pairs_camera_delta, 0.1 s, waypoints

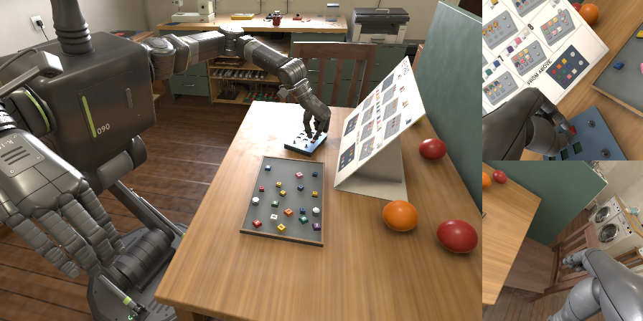R -198 87 349, 4 80 60, 87 27 -42, 96, tips 15 -12 123, 21 106 124, 4 106 125, -13 107 122, -28 104 102. L 247 -83 955, 4 80 60, -84 -30 45, 0, tips 15 -35 124, 17 -51 125, 7 -44 74, -9 -40 66, -21 -39 60. Camera 560, -4 -80 -60

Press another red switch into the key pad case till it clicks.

R: position x=+0 y=+0 z=+0 rotation rx=+0.1 ry=+0.8 rz=+0.5 | L: position x=+1 y=+5 z=+5 rotation rx=-0.1 ry=-0.1 rz=+0.2 grip=+1 thumb thumb_x=+0 thumb_y=-4 thumb_z=+0 index index_x=+0 index_y=+1 index_z=+0 middle middle_x=+0 middle_y=+0 middle_z=+0 ring ring_x=+0 ring_y=+0 ring_z=+0 little little_x=+0 little_y=+0 little_z=+0
